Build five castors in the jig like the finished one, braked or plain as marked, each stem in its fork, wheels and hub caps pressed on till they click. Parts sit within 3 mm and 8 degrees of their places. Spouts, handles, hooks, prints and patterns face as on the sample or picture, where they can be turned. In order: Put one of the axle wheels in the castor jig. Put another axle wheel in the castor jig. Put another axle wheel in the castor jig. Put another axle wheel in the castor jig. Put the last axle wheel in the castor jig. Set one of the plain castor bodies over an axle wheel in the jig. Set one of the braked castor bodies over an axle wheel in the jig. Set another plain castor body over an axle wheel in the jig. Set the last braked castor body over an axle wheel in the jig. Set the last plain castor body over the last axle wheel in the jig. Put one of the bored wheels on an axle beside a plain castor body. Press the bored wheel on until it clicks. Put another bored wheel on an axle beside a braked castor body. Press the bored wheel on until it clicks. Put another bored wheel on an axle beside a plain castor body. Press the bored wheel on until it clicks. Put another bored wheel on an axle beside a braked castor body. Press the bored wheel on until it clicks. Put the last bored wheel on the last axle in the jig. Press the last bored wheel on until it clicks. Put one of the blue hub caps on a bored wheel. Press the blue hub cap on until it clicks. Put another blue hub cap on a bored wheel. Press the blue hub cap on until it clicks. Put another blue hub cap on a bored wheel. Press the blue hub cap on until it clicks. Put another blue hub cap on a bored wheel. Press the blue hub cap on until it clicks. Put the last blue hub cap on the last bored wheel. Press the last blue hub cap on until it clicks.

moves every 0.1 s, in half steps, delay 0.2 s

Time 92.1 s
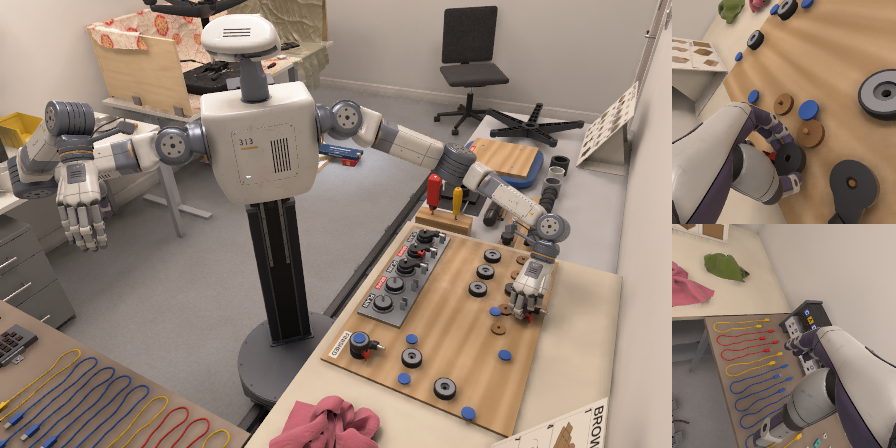C535 R371634447500600500525500403096t515488623i521606624m504606625r487607622l472604602e305633503 L606729473508600494568499573032t516477624i524429625m506430625r490460563l479460556e572664552

L433450526501492502500l500500498
L401476533501494504500r500499497l500500498
L388490537502494506500
L383496536502494506500r500499498l500499498
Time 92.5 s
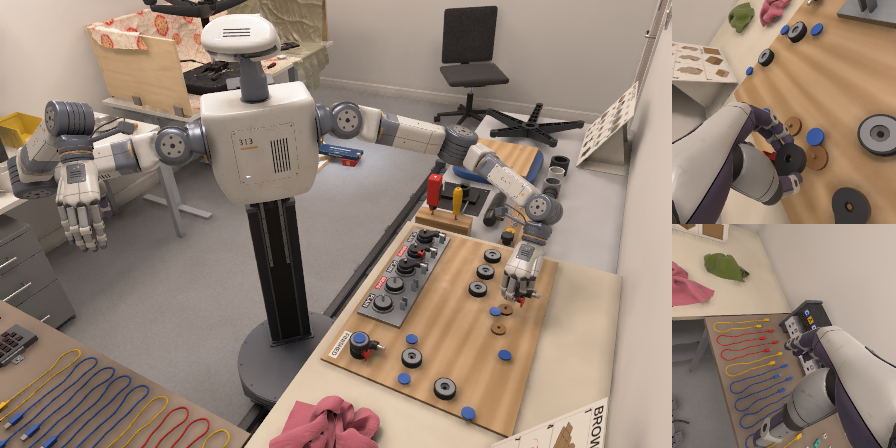C535 R371634447500600500525500403096t515488623i521606624m504606625r487607622l472604602e305633503 L597717476507600495565499576032t515477624i524430625m507430625r490460560l479460554e575656563

L383500536502494506500
L384502538501494504500t502481495r499499498
L386500537501494504500
L386500537501492504500r500499499l500499499
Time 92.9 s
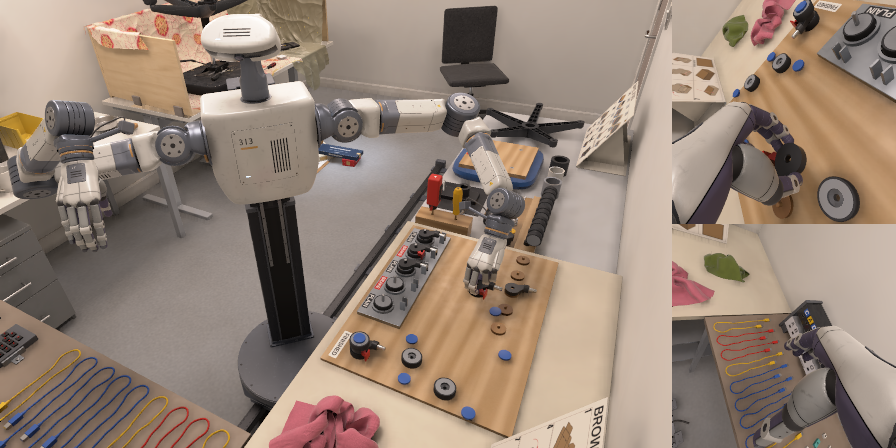C535 R371634447500600500525500403096t515488623i521606624m504606625r487607622l472604602e305633503 L575716483505600497562499579032t515477624i524430625m507430625r490459557l479459552e577637574

L386500537502492506500
L390500536501494504500
L397500533501494504500
L408498529501494502500e490416423
